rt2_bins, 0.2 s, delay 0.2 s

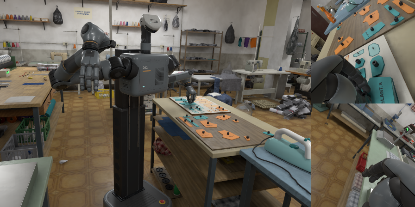R 331 -490 399, 0 0 -100, 82 -57 0, 96, tips 17 -13 122, 29 106 123, 6 107 125, -18 107 121. L -73 626 58, 0 0 -100, -99 14 0, 3, tips 17 -35 123, 24 -56 125, 6 -53 124, -14 -43 56. Base. Camera 1131 -904 583, -70 65 -28, 67 74 4

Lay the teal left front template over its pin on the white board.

0 128 128 128 128 128 128 0 128 128 128 128 128 128 128 128 128 128 128 128 130 128 126 127 124 140 255 128 128 128 128 128 128 128 128 128 128 128 128 128 128 128
